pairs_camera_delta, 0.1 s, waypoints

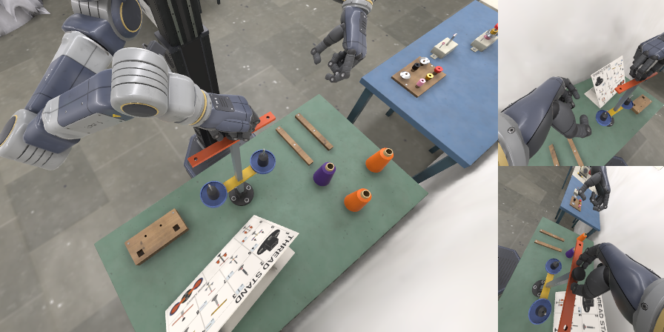R -37 -73 523, 1 39 92, 93 -34 14, 39, tips 15 20 124, 24 73 125, 6 73 125, -10 40 66, -21 39 59. L 165 -218 569, -56 53 64, -38 -85 38, 23, tips 17 -20 107, 17 -73 108, 6 -44 74, -10 -40 66, -21 -39 60. Base. Camera 900, -1 -40 -92

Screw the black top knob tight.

R: position x=+1 y=+0 z=+0 rotation rx=-0.5 ry=-14.2 rz=-33.6 grip=-9 thumb thumb_x=+0 thumb_y=+5 thumb_z=+0 index index_x=+0 index_y=-4 index_z=+0 middle middle_x=+0 middle_y=-5 middle_z=+0 ring ring_x=+0 ring_y=+0 ring_z=-1 little little_x=+0 little_y=-1 little_z=-1 | L: position x=+1 y=+0 z=+0 rotation rx=+0.1 ry=+0.2 rz=-0.2 grip=+1 thumb thumb_x=+1 thumb_y=+0 thumb_z=+0 index index_x=+0 index_y=+0 index_z=+0 middle middle_x=+0 middle_y=+0 middle_z=+0 ring ring_x=+0 ring_y=+0 ring_z=+0 little little_x=+0 little_y=+0 little_z=+0 | base forward=+0 left=+0 turn_left=+0.0
